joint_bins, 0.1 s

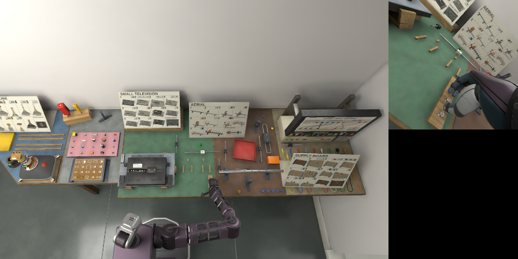R joints 55 85 -95 104 36 -22 56, 403 -401 797, -1 0 -100, 100 1 -1, 20, tips 12 23 105, 20 55 105, 6 55 105, -8 33 56, -18 33 49. Torso joints 666. Base. Camera 20 -265 2472, 43 -1 -90, -1 -100 1

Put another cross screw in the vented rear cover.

127 127 128 127 125 129 130 63 128 128 128 128 128 128 128 128 128 128 128 128 128 128 128 128 128 128 128
